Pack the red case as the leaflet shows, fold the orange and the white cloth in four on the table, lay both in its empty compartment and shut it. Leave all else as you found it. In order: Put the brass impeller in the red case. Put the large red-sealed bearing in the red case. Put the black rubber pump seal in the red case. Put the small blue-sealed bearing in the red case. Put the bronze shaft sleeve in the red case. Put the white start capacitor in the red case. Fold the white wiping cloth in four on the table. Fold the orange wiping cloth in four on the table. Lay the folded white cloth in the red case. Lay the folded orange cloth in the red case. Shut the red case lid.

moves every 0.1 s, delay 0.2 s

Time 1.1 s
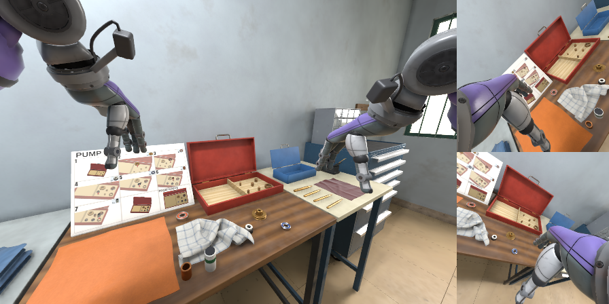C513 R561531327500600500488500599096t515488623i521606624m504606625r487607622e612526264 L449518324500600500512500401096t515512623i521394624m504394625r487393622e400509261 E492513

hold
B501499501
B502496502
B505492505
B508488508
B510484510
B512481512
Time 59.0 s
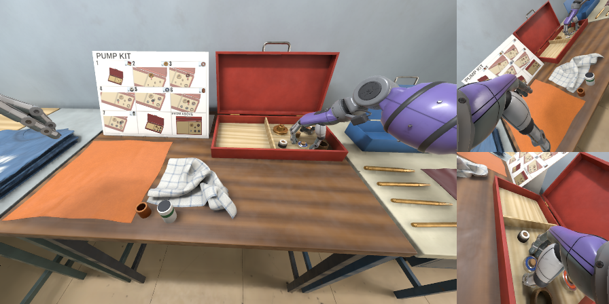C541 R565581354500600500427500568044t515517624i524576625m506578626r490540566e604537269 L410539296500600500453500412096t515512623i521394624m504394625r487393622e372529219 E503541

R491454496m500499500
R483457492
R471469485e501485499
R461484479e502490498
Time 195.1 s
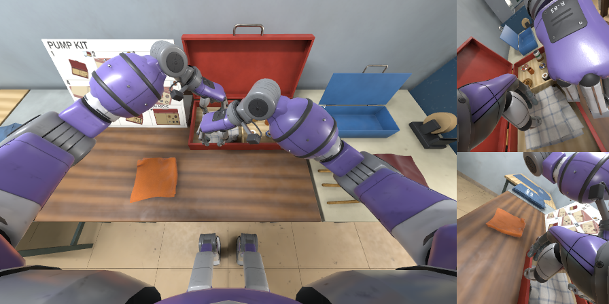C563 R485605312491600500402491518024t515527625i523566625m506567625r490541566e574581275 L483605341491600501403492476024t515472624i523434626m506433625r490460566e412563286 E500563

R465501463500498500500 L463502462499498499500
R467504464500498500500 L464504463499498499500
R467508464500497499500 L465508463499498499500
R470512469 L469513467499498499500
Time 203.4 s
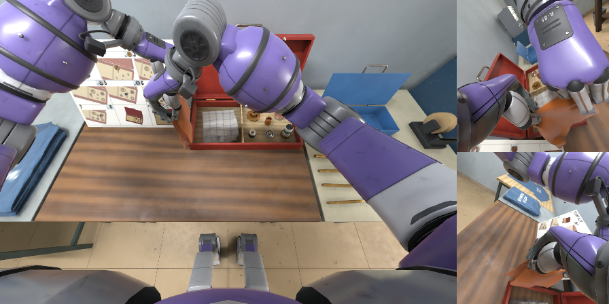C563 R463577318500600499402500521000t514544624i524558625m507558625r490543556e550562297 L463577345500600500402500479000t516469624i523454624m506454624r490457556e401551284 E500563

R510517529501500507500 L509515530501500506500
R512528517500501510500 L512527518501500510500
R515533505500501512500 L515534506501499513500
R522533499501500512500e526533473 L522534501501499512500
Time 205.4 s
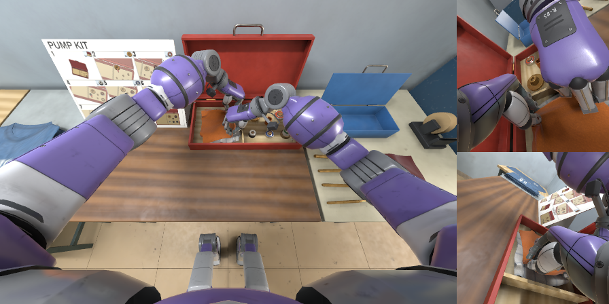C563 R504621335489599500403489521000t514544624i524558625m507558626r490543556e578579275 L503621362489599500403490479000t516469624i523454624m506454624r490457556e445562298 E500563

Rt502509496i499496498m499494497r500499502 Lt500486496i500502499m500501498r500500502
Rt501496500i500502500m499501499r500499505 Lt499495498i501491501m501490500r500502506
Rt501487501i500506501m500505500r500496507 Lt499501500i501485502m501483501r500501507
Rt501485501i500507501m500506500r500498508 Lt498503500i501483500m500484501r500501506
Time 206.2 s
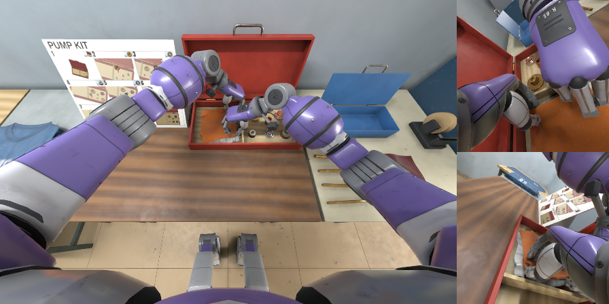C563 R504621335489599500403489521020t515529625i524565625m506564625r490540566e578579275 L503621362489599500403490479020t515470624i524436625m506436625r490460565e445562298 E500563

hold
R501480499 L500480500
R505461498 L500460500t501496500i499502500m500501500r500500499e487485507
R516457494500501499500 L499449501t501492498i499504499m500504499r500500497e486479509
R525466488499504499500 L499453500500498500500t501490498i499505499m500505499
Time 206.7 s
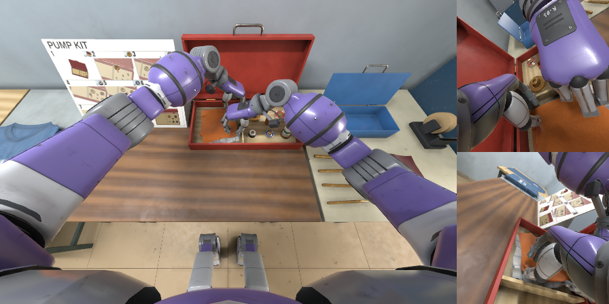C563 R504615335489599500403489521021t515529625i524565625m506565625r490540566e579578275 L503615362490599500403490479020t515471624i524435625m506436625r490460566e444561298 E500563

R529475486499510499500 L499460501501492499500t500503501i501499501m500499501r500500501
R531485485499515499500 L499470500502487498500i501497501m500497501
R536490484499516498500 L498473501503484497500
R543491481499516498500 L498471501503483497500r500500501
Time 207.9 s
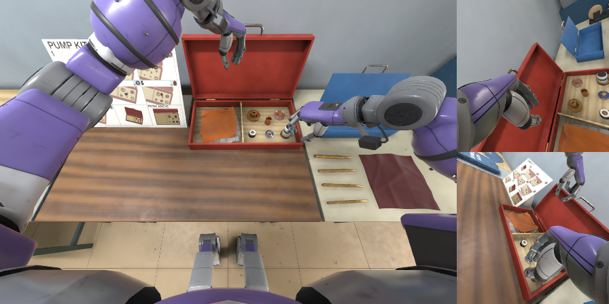C563 R554594312496600501431497572021t515529625i524565625m506565625r490540566e620549240 L501569363498600507431503428019t515470625i524436626m506436625r490460566e429548301 E500563

R529494487499510498500e494416499 L501484506502489498500
R530494487499511499500e490439491 L503485508502488498500
R533493485499511499500e488451485 L506481513503486498500
R534492485500511499500 L509477518503484498500
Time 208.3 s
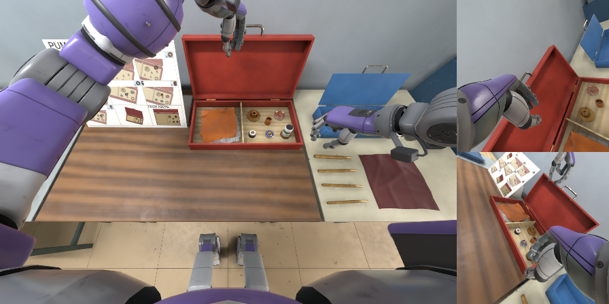C563 R567591306499600501443499582021t515529625i524565625m506565625r490540566e624510236 L502561366499599510445508417019t515470625i524436626m506436625r490460566e431544303 E500563

R529495487499510499500 L512481522503483497500
R520497491499507499500 L514485526504483497500
R510499496 L515489528504483497500
L516490528504483497500
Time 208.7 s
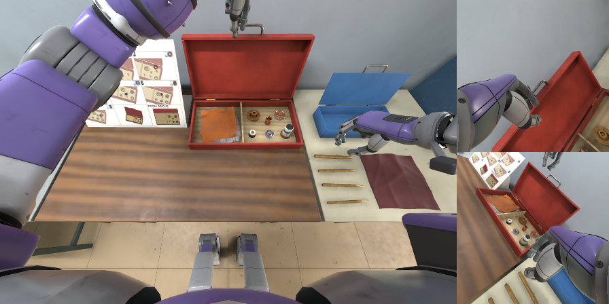C563 R580588300500600500457500590021t515529625i524565625m506565625r490540566e619493229 L506552374500599514467513407019t515470625i524436626m506436625r490460566e439539306 E500563

L515492527504484498500
L513496524503485498500e532482500
L510504520503489498500e524485500
L507511515502494499500e515491499
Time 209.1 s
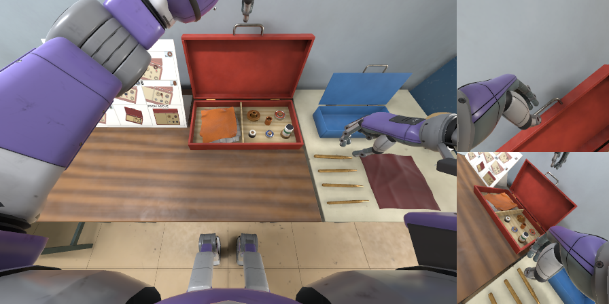C563 R582588299500600500458500591021t515529625i524565625m506565625r490540566e618491228 L512548386500598519491518402019t515470625i524436626m506436625r490460566e454532308 E500563

L503517510e506497500
L501515505501499500500
hold
R500499500 L500503500
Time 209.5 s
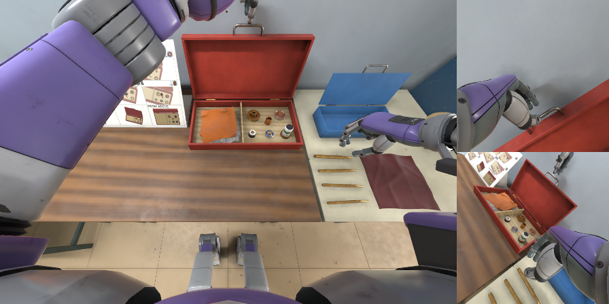C563 R582588299500600500458500591021t515529625i524565625m506565625r490540566e618491228 L515553392500598520500520402019t515470625i524436626m506436625r490460566e461527307 E500563

hold
hold
L500507501e497497500
L500514502e496498500
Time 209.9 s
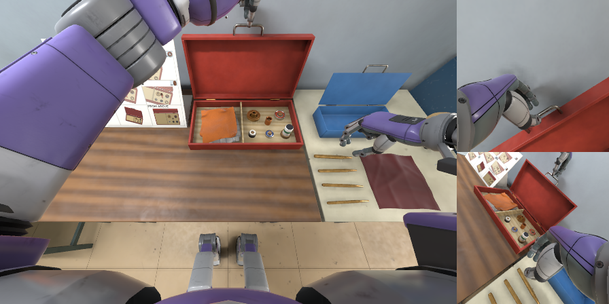C563 R582588299500600500458500591021t515529625i524565625m506565625r490540566e618490228 L515555392500598521500521402019t515470625i524436626m506436625r490460566e461529307 E500563

L499514503e498501500
L499511502
L500505501
hold
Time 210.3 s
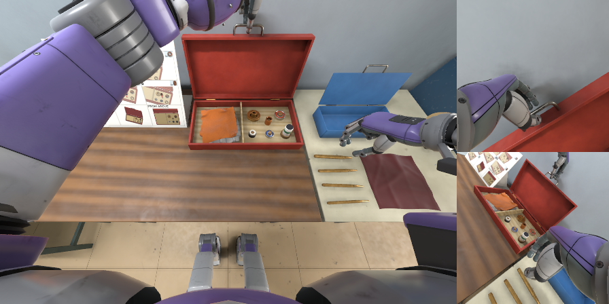C563 R582588299500600500458500591021t515529625i524565625m506565625r490540566e618490228 L515560393500598521500521402019t515470625i524436626m506436625r490460566e460528307 E500563

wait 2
Lt500494500i500506500m500505500
hold
Lt500494500i500506500m500505500
Lt500495500i500506500m500505500
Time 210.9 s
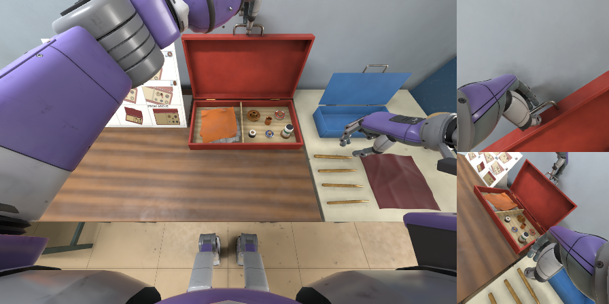C563 R582588299500600500458500591021t515529625i524565625m506565625r490540566e618490228 L515560393500598521500521402017t515469625i524437626m506437625r490460566e460529307 E500563

Lt500500499i500506500m500505500
Li500506499m500505500
Lt500501499m500505500
Lt500493499i499502499m500501499
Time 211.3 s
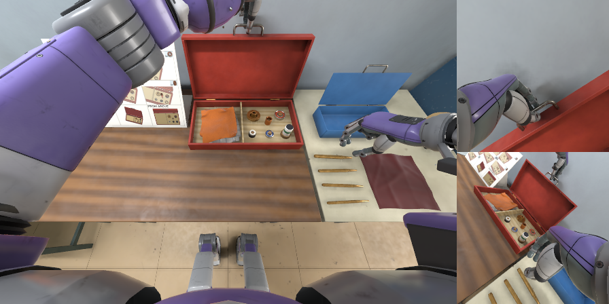C563 R582588299500600500458500591021t515529625i524565625m506565625r490540566e618490228 L515560393500598521500521402005t515465625i524445626m506444625r490460566e460529308 E500563

L500500500t500489498i499503499m500501498r500500497
Lt501486496i498504498m499502497
Lr500500497
L499499495501500499500t501488496i499503499r500500497
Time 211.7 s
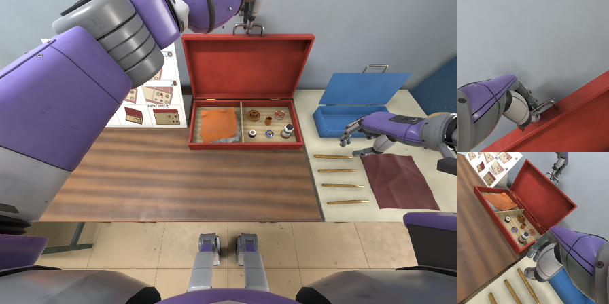C563 R582588299500600500458500591021t515529625i524565625m506565625r490540566e618490228 L515560393500598521500521402000t515463624i523450625m506448624r490460565e460529307 E500563

L499497483503501499500m500501500
L499496468505501500500t501491497i499505498r500500497
L499496456507500500500t501493498m500502500r500499497
L500499451508500500500i499506497e470511497
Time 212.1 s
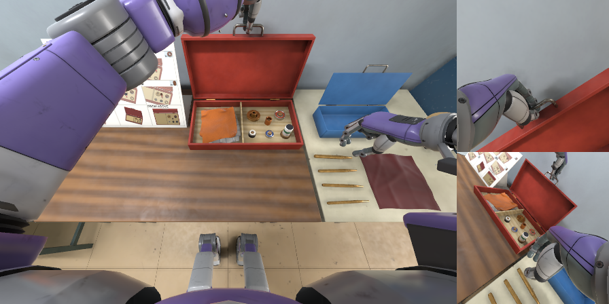C563 R582588299500600500458500591021t515529625i524565625m506565625r490540566e617490228 L515560389501597523500523403000t515459623i523449625m506449623r490460561e455531307 E500563

L500504450507500500500r500499498e476511496
L500508450507500500500e482513496
L500512450507500500500r500499498e487515496
R500500500 L500517451507499500500t500493498e492517496
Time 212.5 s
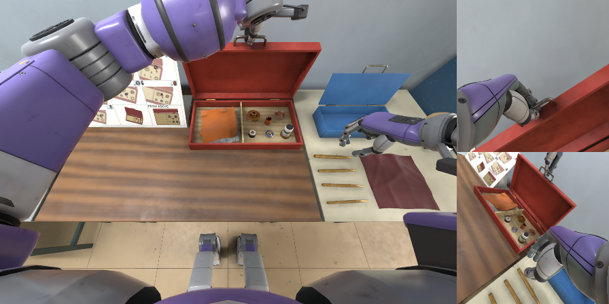C563 R582588299500600500458500591021t515529625i524565625m506565625r490540566e618491228 L515560370501594535500535406000t515459623i524449624m506450623r490459558e443536307 E500563

L500521453507499501500r500499499e497518495
L500525455507500501500t501492497i499504499r500499499e500520494
L500529458507500500500t501492497e502522493
L500533460507500500500e505524493
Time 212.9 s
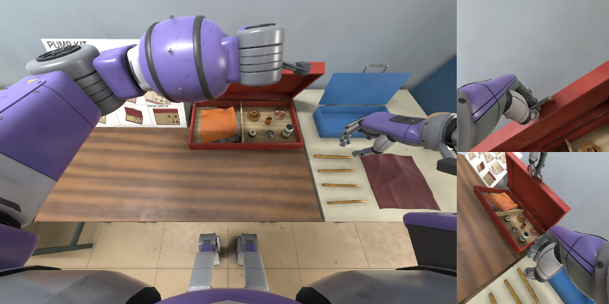C563 R582588299500600500458500591021t515529625i524565625m506565625r490540566e618491228 L515566349501589545500545411000t515458624i524450624m506450623r490458556e439544305 E500563

L500535463507500501500t501492497e508524492
L501538466508500501500
L501541470508500500500e507538481
L500543474507500500500e502548472
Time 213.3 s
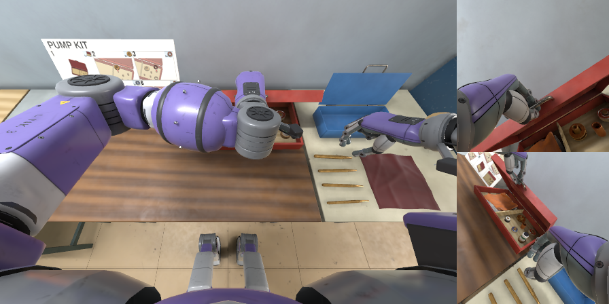C563 R582588299500600500458500591021t515529625i524565625m506565625r490540566e618491228 L514580332501583555500555417000t515458623i524450625m506450624r490457555e440554302 E500563

L500544478507499500500e499550466
L500541483507500500500e498543464
L500538487507500500500e497536465
L500530491506500500500e497526471
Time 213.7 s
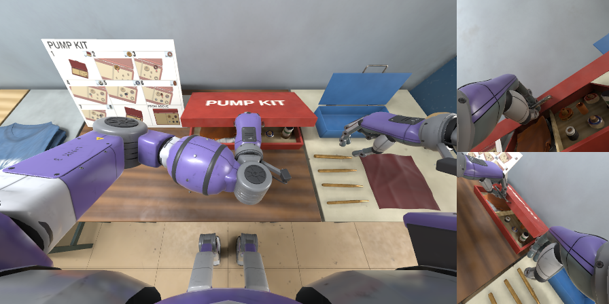C563 R582588299500600500458500591021t515529625i524565625m506565625r490540566e618491228 L515598321501576565500565424000t515458623i524450625m506449624r490457555e442573291 E500563

L500522495504500500500e498519477
L500515497e498513482
L500509498501500500500e498509488
L500506499e498506491
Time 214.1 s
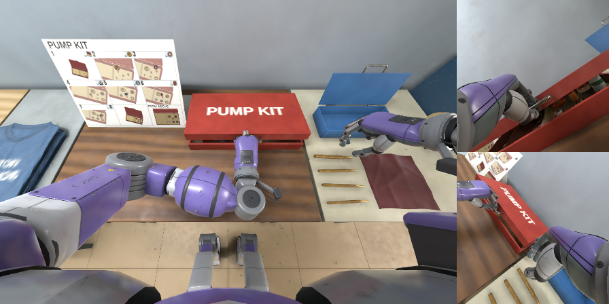C563 R582588299500600500458500591021t515529625i524565625m506565625r490540566e618491228 L515611317500570571500571430000t515458623i524450625m506450623r490457555e440585277 E500563

L500505500e498505492
L500505500501501500500e499504493
L500504500
L500504500
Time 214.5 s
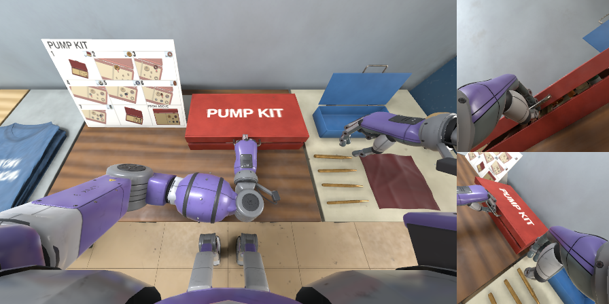C563 R582588299500600500458500591021t515529625i524565625m506565625r490540566e618491228 L515615316500570572500572430000t515458623i524450625m506450623r490457555e440588273 E500563

L500503500
L500503500501500500500
L500503500
L500503500
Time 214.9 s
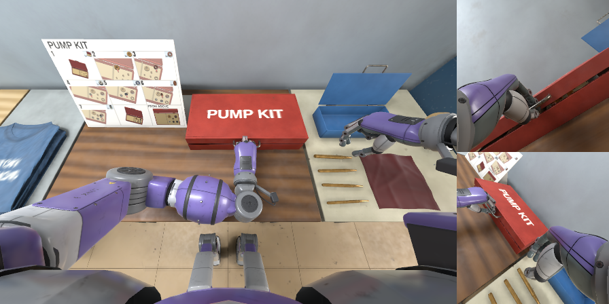C563 R582588299500600500458500591021t515529625i524565625m506565625r490540566e618491228 L515617316501569573500573431000t515458623i524450625m506450623r490457555e440589271 E500563

L500503500
L500503501
L500503501
L500502500
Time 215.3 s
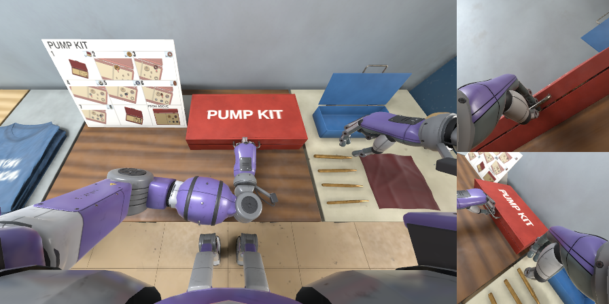C563 R582588299500600500458500591021t515529625i524565625m506565625r490540566e618491228 L515618316501568573500573432000t515458623i524450625m506450623r490457555e440590271 E500563

L500502500500500500500
L500501501
hold
hold
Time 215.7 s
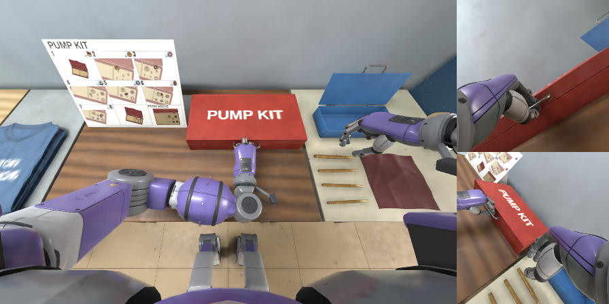C563 R582588299500600500458500591021t515529625i524565625m506565625r490540566e618491228 L515619316501568574500574432000t515458623i524450625m506450623r490457555e440590271 E500563

L500500500500499500500t501494498i499503499m500499500r500500501
L500499499t500501500i500497500m501495501r500502505
L500498498t500508501i500490501m501490502r500502508
L500498497t500511501i501488501m501488502r500500507
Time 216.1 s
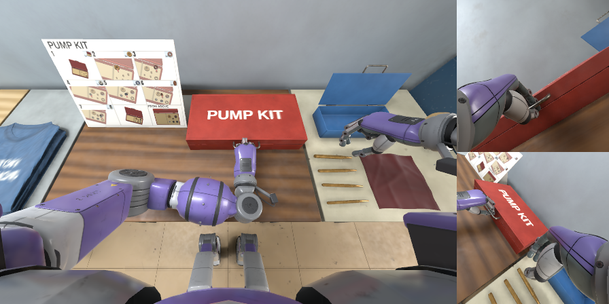C563 R582588299500600500458500591021t515529625i524565625m506565625r490540566e618491228 L515619316500568574500574432000t515458623i524449625m506450623r490457556e440590270 E500563

L500498497i500492500m500489502r500501506
L500496497m500490502
L500494495m500492502
L500492493i500499500m500497501e498503495
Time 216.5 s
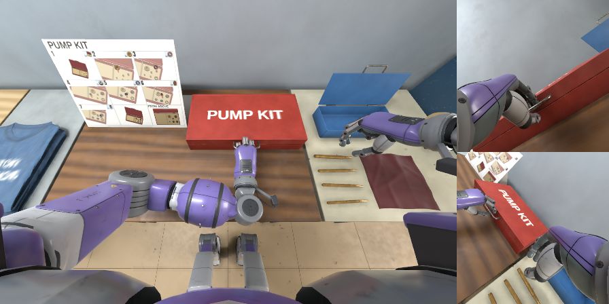C563 R582588299500600500458500591021t515529625i524565625m506565625r490540566e618491228 L515618314500568574500574432014t515468624i524438625m506440624r490459565e440590270 E500563

L500484493497502500500m500502499e493503494
L499475493493504500500m500503499e490499498
L498468492490505501500e488499496
L497465491489506501500e491500497
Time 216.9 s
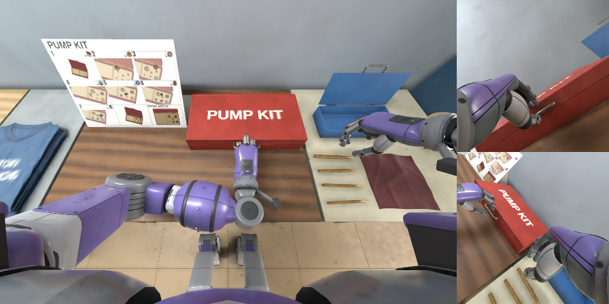C563 R582588299500600500458500591021t515529625i524565625m506565625r490540566e618491228 L514610311502572570498570428017t515469624i524438625m506436625r490460566e438591268 E500563

L495467490489505501500e494501497
L495472491491504501500e498503493
L496479493493504501500e500503493
L497485494495503500500e502504494
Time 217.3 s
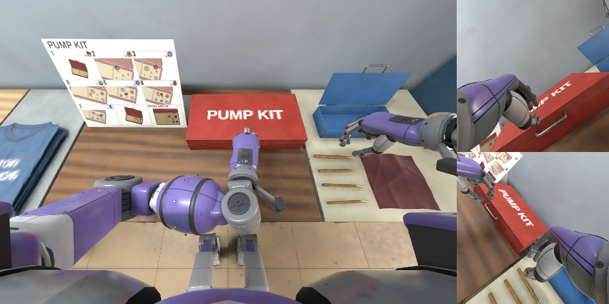C563 R582588299500600500458500591021t515529625i524565625m506565625r490540566e618491228 L513598307506581558492559419017t515469624i524437625m506437625r490460566e435591267 E500563

L498491497e502503496
Le502501498
hold
hold
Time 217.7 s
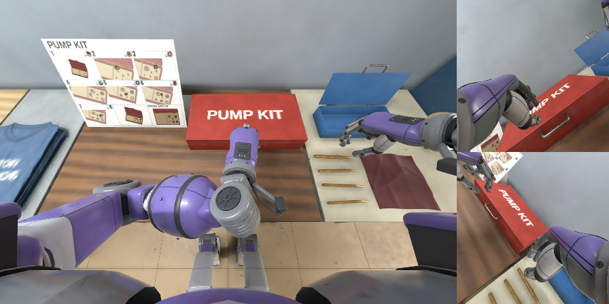C563 R582588299500600500458500591021t515529625i524565625m506565625r490540566e618491228 L512592304508585553489553416017t515469624i524437625m506437625r490460566e435592265 E500563

hold
hold
hold
hold
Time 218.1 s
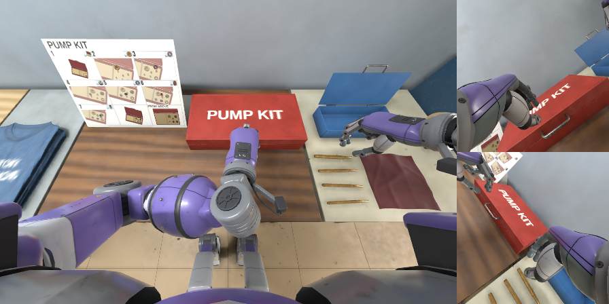C563 R582588299500600500458500591021t515529625i524565625m506565625r490540566e618491228 L512592304507584553489554416017t515469624i524437625m506437625r490460566e435592264 E500563

hold
hold
hold
hold
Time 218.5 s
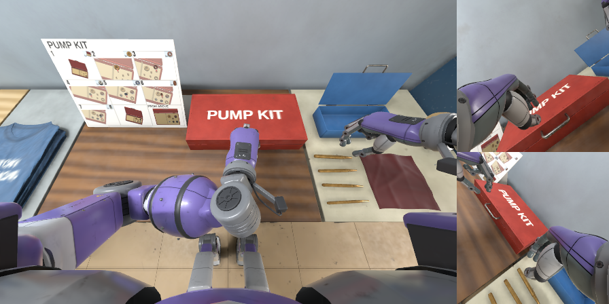C563 R582588299500600500458500591021t515529625i524565625m506565625r490540566e618491228 L512592304507584553489554416017t515469624i524437625m506437625r490460566e435592264 E500563

done
